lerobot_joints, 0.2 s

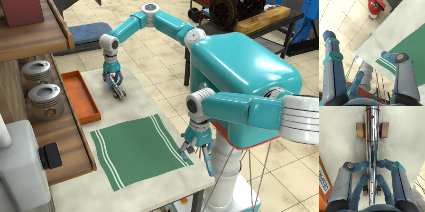R joints 63 90 -63 109 94 -80 -105, 420 -436 30, 0 -1 -100, -75 66 0, 34, tips 0 -22 124, 25 0 123, 0 25 123, -22 0 123. L joints 129 74 -112 139 -67 65 79, 308 222 120, -1 0 -100, 100 4 -1, 59, tips 0 36 123, 93 0 112, 0 -36 123, -92 0 112. Torso joints 330. Base. Camera 666 783 814, -30 -74 -60, -93 37 1
{"right_j1.pos": 63.0, "right_j2.pos": 90.2, "right_j3.pos": -63.5, "right_j4.pos": 109.1, "right_j5.pos": 94.5, "right_j6.pos": -79.9, "right_j7.pos": -104.7, "right_grip.pos": 27, "right_thumb_x.pos": 0.0, "right_thumb_y.pos": -22.1, "right_thumb_z.pos": 123.5, "right_index_x.pos": 24.9, "right_index_y.pos": 0.0, "right_index_z.pos": 123.2, "right_middle_x.pos": 0.0, "right_middle_y.pos": 24.9, "right_middle_z.pos": 122.9, "right_ring_x.pos": -22.2, "right_ring_y.pos": 0.0, "right_ring_z.pos": 123.3, "left_j1.pos": 129.1, "left_j2.pos": 74.3, "left_j3.pos": -111.6, "left_j4.pos": 138.9, "left_j5.pos": -67.3, "left_j6.pos": 65.3, "left_j7.pos": 79.0, "left_grip.pos": 47, "left_thumb_x.pos": 0.0, "left_thumb_y.pos": 36.1, "left_thumb_z.pos": 123.1, "left_index_x.pos": 92.6, "left_index_y.pos": 0.0, "left_index_z.pos": 111.7, "left_middle_x.pos": 0.0, "left_middle_y.pos": -36.3, "left_middle_z.pos": 122.9, "left_ring_x.pos": -92.0, "left_ring_y.pos": 0.0, "left_ring_z.pos": 112.2, "t1.pos": 330.1, "forward.pos": 0.0, "left.pos": 0.0, "turn_left.pos": 0.0}

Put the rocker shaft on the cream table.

{"right_j1.pos": 62.9, "right_j2.pos": 90.3, "right_j3.pos": -63.5, "right_j4.pos": 109.1, "right_j5.pos": 94.4, "right_j6.pos": -79.8, "right_j7.pos": -104.7, "right_grip.pos": 12, "right_thumb_x.pos": 0.0, "right_thumb_y.pos": 2.5, "right_thumb_z.pos": 109.7, "right_index_x.pos": -8.5, "right_index_y.pos": 0.0, "right_index_z.pos": 103.5, "right_middle_x.pos": 0.0, "right_middle_y.pos": -8.4, "right_middle_z.pos": 103.6, "right_ring_x.pos": 8.6, "right_ring_y.pos": 0.0, "right_ring_z.pos": 104.1, "left_j1.pos": 129.1, "left_j2.pos": 74.3, "left_j3.pos": -111.6, "left_j4.pos": 138.9, "left_j5.pos": -67.4, "left_j6.pos": 65.3, "left_j7.pos": 79.0, "left_grip.pos": 47, "left_thumb_x.pos": 0.0, "left_thumb_y.pos": 36.4, "left_thumb_z.pos": 123.1, "left_index_x.pos": 96.2, "left_index_y.pos": 0.0, "left_index_z.pos": 108.4, "left_middle_x.pos": 0.0, "left_middle_y.pos": -35.7, "left_middle_z.pos": 123.4, "left_ring_x.pos": -96.0, "left_ring_y.pos": 0.0, "left_ring_z.pos": 108.2, "t1.pos": 330.2, "forward.pos": -0.1, "left.pos": 0.0, "turn_left.pos": 0.0}
